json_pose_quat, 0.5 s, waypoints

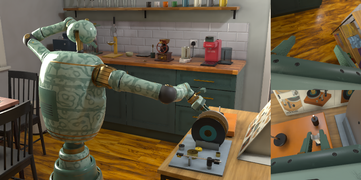R 555 -568 109, 33 -70 -63, -91 -41 -1, 20. L 410 320 442, 66 -16 -73, -24 -97 -1, 110. Base. Camera -886 -1412 724, 68 68 -28, 71 -71 -1
{"right": {"position": [0.555, -0.568, 0.109], "rotation": [0.228, 0.757, -0.493, 0.364], "gripper": 0.020}, "left": {"position": [0.410, 0.320, 0.442], "rotation": [0.041, 0.924, -0.112, 0.364], "gripper": 0.110}, "base": [0.000, 0.000, 0.000]}

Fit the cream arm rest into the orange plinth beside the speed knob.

{"right": {"position": [0.555, -0.568, 0.097], "gripper": 0.000}}
